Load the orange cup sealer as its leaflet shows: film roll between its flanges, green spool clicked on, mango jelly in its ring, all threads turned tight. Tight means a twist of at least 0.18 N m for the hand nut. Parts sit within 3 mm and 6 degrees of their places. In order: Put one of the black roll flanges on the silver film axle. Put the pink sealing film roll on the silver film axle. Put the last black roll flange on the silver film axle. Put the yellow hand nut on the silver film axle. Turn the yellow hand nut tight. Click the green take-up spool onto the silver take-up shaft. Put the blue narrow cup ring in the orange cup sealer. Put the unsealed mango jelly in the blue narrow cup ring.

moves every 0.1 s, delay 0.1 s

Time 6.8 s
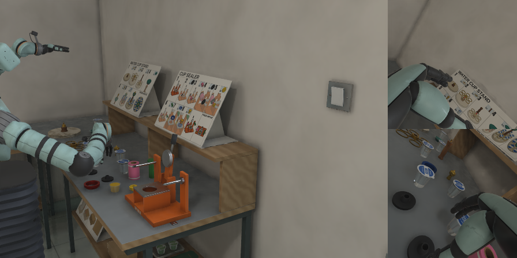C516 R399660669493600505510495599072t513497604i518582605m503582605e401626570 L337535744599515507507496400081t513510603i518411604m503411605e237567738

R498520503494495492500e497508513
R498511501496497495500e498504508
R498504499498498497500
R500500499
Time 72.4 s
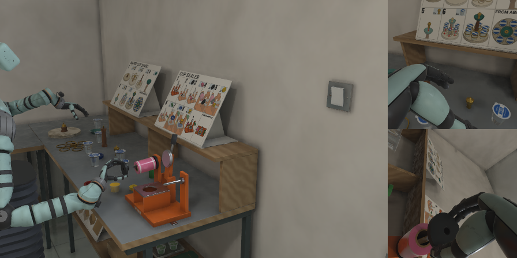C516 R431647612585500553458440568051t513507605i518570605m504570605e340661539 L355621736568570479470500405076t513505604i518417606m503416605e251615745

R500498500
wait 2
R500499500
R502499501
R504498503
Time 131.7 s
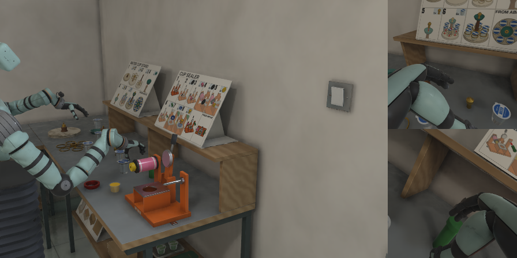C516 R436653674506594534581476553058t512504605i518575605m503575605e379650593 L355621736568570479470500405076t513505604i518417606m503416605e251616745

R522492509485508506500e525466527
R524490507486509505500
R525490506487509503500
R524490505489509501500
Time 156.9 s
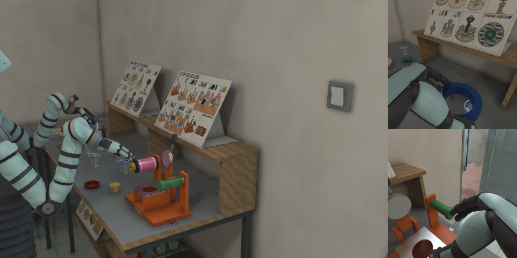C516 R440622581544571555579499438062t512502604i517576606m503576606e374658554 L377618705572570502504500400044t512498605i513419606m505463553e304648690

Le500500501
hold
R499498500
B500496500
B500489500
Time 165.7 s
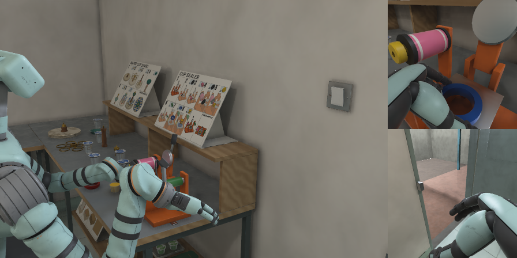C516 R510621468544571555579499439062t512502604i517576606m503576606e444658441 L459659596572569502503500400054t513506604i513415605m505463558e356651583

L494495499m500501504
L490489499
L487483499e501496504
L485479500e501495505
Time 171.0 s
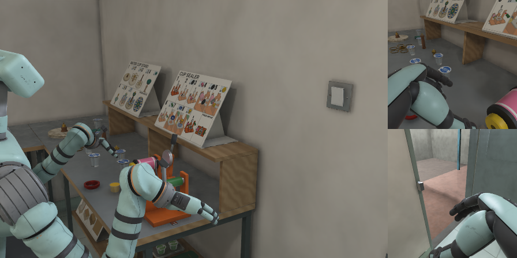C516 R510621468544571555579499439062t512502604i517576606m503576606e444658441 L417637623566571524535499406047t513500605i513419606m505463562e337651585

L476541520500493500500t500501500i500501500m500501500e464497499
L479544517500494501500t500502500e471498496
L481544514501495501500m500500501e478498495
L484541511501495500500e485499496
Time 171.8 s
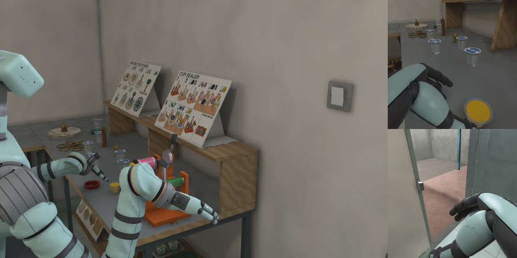C516 R510621468544571555579499439062t512502604i517576606m503576606e444658441 L405664633563571532545500411047t513501605i513420606m505463563e316650580

hold
hold
L501502501
L505506502
L510510504
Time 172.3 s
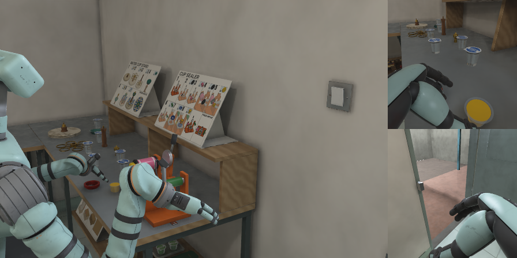C516 R510621468544571555579499439062t512502604i517576606m503576606e444658441 L406665634563571532546500411047t513501605i513420606m505463563e317650580

L513514506
L514516506
L513515505e521500508
L510512504e519499508
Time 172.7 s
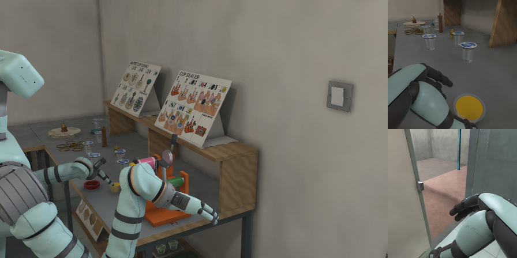C516 R510621468544571555579499439062t512502604i517576606m503576606e444658441 L412672637563571532546500411047t513501605i513420606m505463563e323651582

L507509503e517500504
L505505501
L502503500
hold
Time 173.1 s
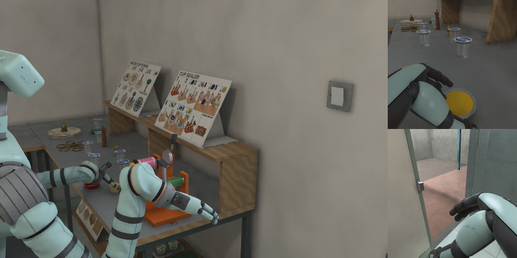C516 R510621468544571555579499439062t512502604i517576606m503576606e444658441 L415676638563571532546500411047t513501605i513420606m505463563e325651582

hold
Lt500498500i500502500
Lt500496500i500504500
Lt500496500
Lt500496500i500504500
Lt500496500i500504500
Li500504500
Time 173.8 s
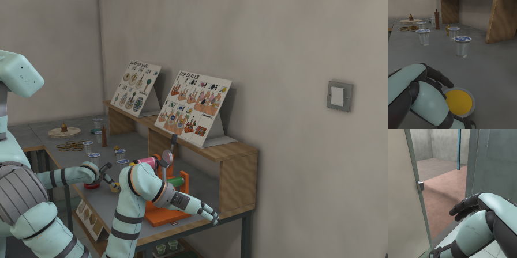C516 R510621468544571555579499439062t512502604i517576606m503576606e444658441 L415676638563571532546500411040t513496605i513425606m505463563e325651582

Lt500497500i500504500
Lt500497500i500504500
Lt500497500i500504500
Lt500497500i500504500
Lt500500499i500501500
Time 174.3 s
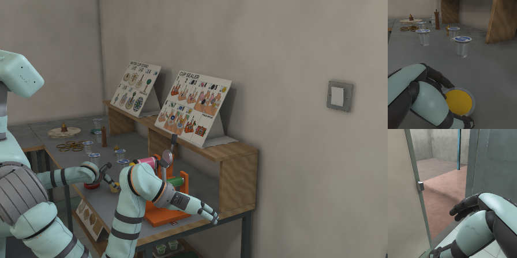C516 R510621468544571555579499439062t512502604i517576606m503576606e444658441 L415676638563571532546500411033t513493605i513430606m505463563e325651582

Lt500496500i500504500m500500499
Lt501491500i501508499m500500497
hold
Lt501489499i501510499m500500497
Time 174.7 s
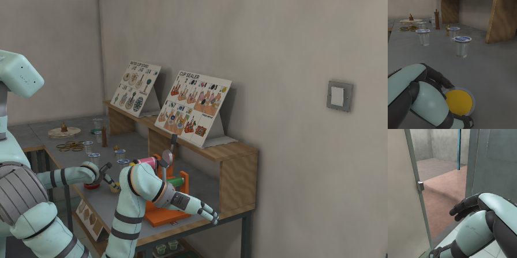C516 R510621468544571555579499439062t512502604i517576606m503576606e444658441 L415676638563571532546500411029t513490605i513433605m505463561e325651582

Lt500490499i500510499m500500497
Lt500490499i500510499
Lm500500497
hold
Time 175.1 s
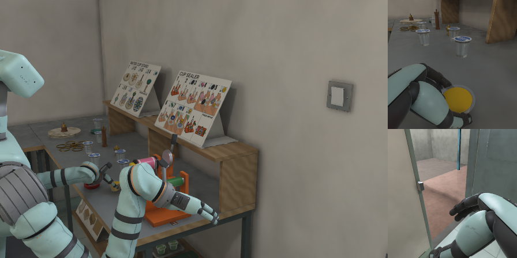C516 R510621468544571555579499439062t512502604i517576606m503576606e444658441 L415676638563571532546500411026t513488604i513436605m505463557e325651582

L499499499m500500497
L499496499
L499492499
L500484499m500499498
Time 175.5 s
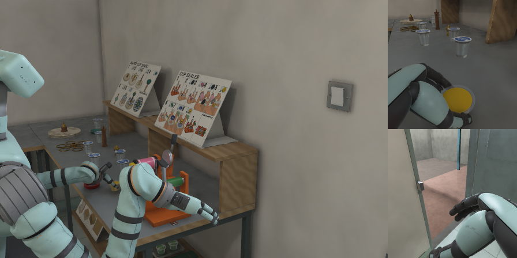C516 R510621468544571555579499439062t512502604i517576606m503576606e444658441 L415674639563571532546500411026t513488605i512436605m505463554e325651583

L500476498500501500500
L502467495e514496509
L506460492500502501500e520496510
L509455489500503501500e526497508
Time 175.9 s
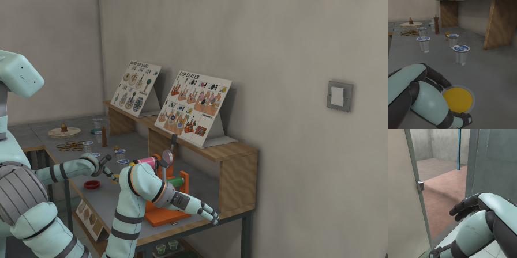C516 R510621468544571555579499439062t512502604i517576606m503576606e444658441 L417660637563572531544500410026t513488605i512436605m505462553e328650585

L513452485500504500500e531496508
L515452482500505501500e537496507
L517453480500506501500e542495506
L520456478501506501500e545494504
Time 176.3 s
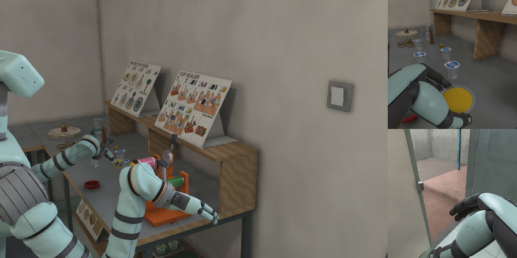C516 R510621468544571555579499439062t512502604i517576606m503576606e444658441 L423642631564572527538500408026t513488604i512436605m505462553e341649587

L522460475501507501500e548493501
L525465470500508501500e549491498
L528470467500509502500e548490495
L531480465501510502500e541490494
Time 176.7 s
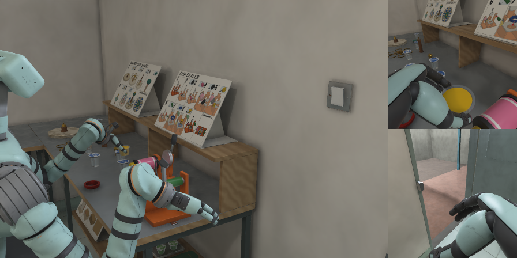C516 R510621468544571555579499439062t512502604i517576606m503576606e444658441 L434625620565573520527502404026t513488604i512436605m505462553e361647586

L532492463501510501500e531491494
L530506464500510501500e518493497
L527519468500510502500e507495501
L523530473500508501500e498498503
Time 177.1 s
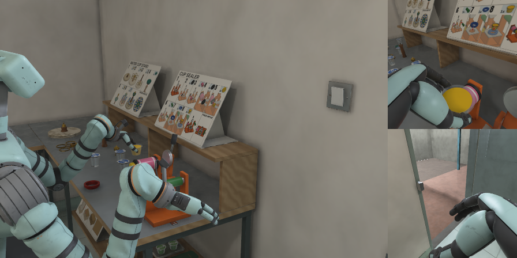C516 R510621468544571555579499439062t512502604i517576606m503576606e444658441 L449624604565575511512503401026t513488604i512436605m505462553e370646582

L519535478500506500500e494500504
L513534485500505500500e493499505
L509531492e494499506
L506526497500502500500
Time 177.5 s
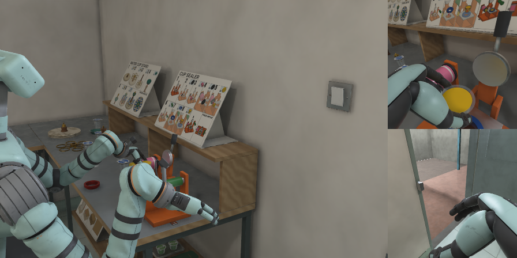C516 R510621468544571555579499439062t512502604i517576606m503576606e444658441 L458639596565576506504504400026t513488604i512436605m505462553e367647583

L504522499
L502515500
L501509500
L500504499
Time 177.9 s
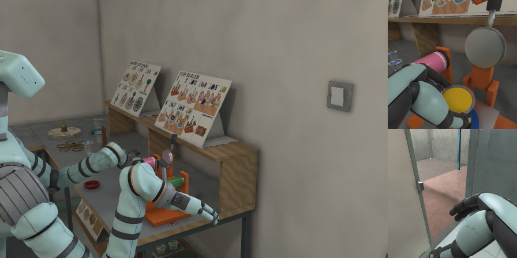C516 R510621468544571555579499439062t512502604i517576606m503576606e444658441 L460648596565576505503504400026t513488604i512436605m505462553e365648583

hold
hold
L498501499499500500500
L497503499
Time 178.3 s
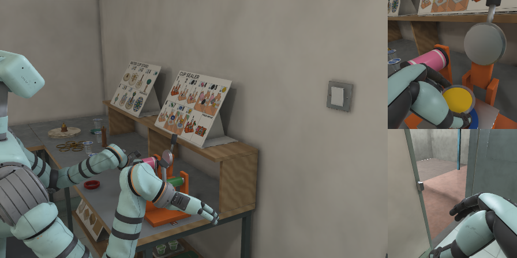C516 R510621468544571555579499439062t512502604i517576606m503576606e444658441 L460649596565576504503503400026t513488604i512436605m505462553e365648583

L497505499499500500500
L497507499
L497508499
L498507499
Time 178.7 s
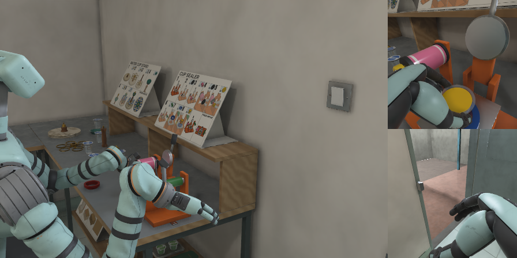C516 R510621468544571555579499439062t512502604i517576606m503576606e444658441 L460652596565576504503503400026t513488604i512436605m505462553e363649583

L499507499
L499507499e503495503
L499506499e503495503
L498506499e504497502
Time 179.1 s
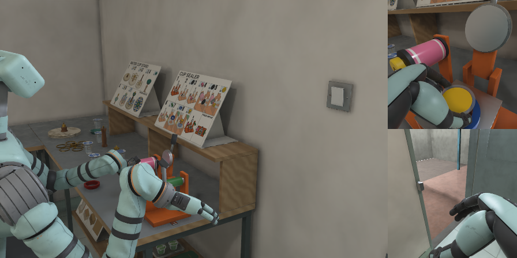C516 R510621468544571555579499439062t512502604i517576606m503576606e444658441 L460655596565576504503503400026t513488604i512436605m505462553e362649583

L498505499e504498502
L499503500499500500500e505497501
Le506496501
hold
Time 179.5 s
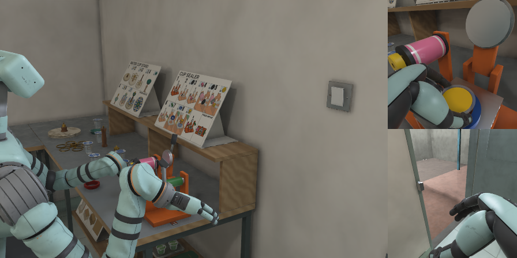C516 R510621468544571555579499439062t512502604i517576606m503576606e444658441 L460656596565576503503502400026t513488605i512436605m505462553e361649583

L499501499t498491499
hold
Lt498493499i501507499
Lt499498500i500502500
Lt500501500i500499500
Lt500502500i500499500
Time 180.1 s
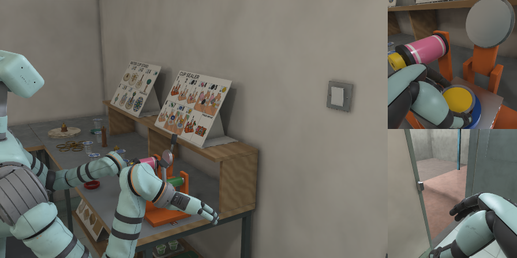C516 R510621468544571555579499439062t512502604i517576606m503576606e444658441 L460656596565576503503502400028t514488604i512434605m505462553e361649583

Lt500502500i500499500
Lt499503500i500498500
Lt499506500i500494500m500500501
Lt498510500i500490500m500501505
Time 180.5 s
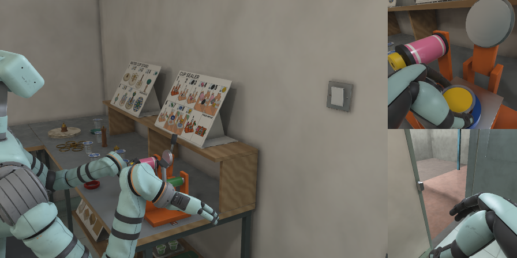C516 R510621468544571555579499439062t512502604i517576606m503576606e444658441 L460656596565576503503502400031t515491604i512431605m505462553e361649583

Lt498511500i501490500m500502506
Lt498506500i500492500m500501506
Li500497500m500500505
L497497499t500503500i500496500
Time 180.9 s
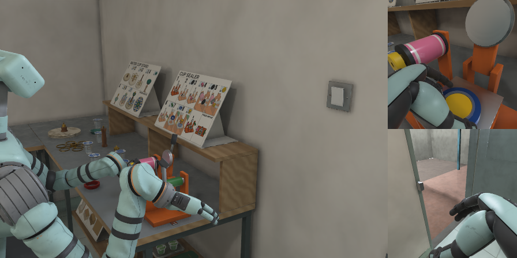C516 R510621468544571555579499439062t512502604i517576606m503576606e444658441 L460656596565576503503502400045t512500605i513421605m505464561e361649583

L494494499i500498500
L491489499
L488482499
L484475499e501496504
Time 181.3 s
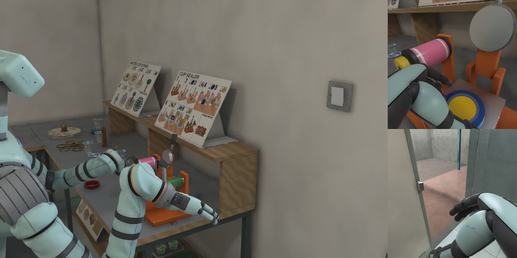C516 R510621468544571555579499439062t512502604i517576606m503576606e444658441 L456652596565576503503502400049t513503605i513419605m505464562e360650583

L480470499500502499500e499495507
L475467500500506499500e492494510
L470467502499509498500e485492514
L466467503498512497500e476489519
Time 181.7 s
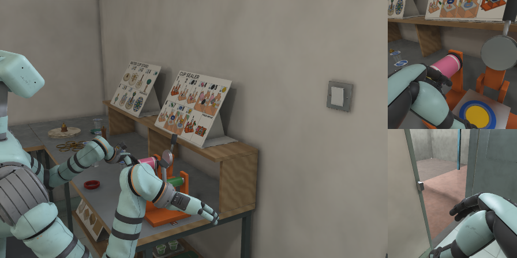C516 R510621468544571555579499439062t512502604i517576606m503576606e444658441 L444636596567574496493501400049t513503605i513419605m505464562e354648586

L464468503498514497500e471486521
L465470503499513497500
L469473503499512498500
L477479502499510499500
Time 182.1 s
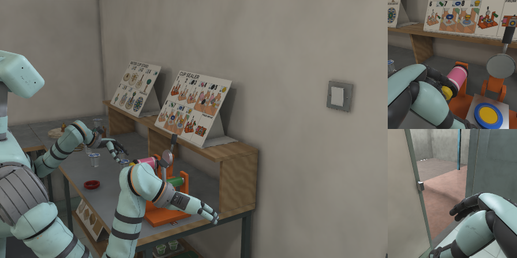C516 R510621468544571555579499439062t512502604i517576606m503576606e444658441 L430624597567572482474500404049t513503605i513419605m505463562e339643594

L485486501499506499500
L492493500499503499500
hold
hold
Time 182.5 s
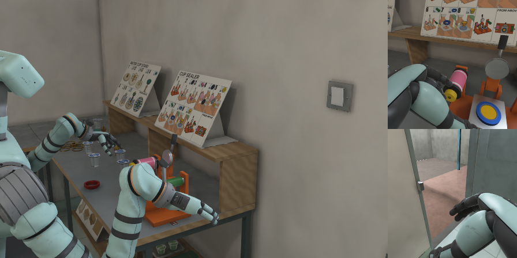C516 R510621468544571555579499439062t512502604i517576606m503576606e444658441 L427621597567571478470500405049t513503605i513419605m505463562e335640595

hold
hold
hold
hold
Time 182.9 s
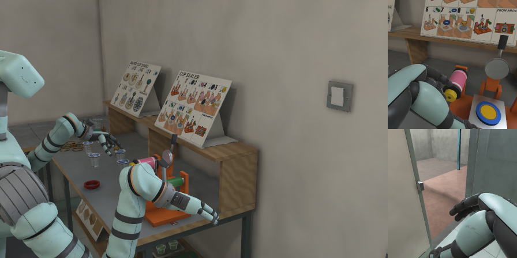C516 R510621468544571555579499439062t512502604i517576606m503576606e444658441 L427621597567571478470500405049t513503605i513419605m505463562e335640595

hold
hold
hold
hold
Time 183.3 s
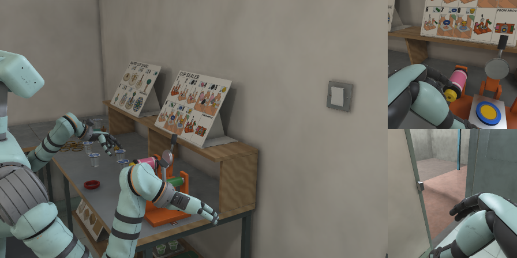C516 R510621468544571555579499439062t512502604i517576606m503576606e444658441 L428621597567571478470500405049t513503605i513419605m505463562e335640595

done
